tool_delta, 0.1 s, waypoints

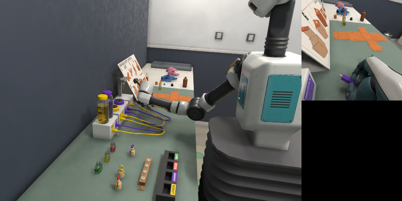R -9 560 1300, -32 91 27, 66 1 75, 0, tips 18 36 106, 19 54 107, 7 44 66, -10 41 59, -21 40 54. Base. Camera 573, 2 37 93, 100 -5 0

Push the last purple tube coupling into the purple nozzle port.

R505499489500499501500t501510495i502491495m500499498r500500499l500500499 B500500500
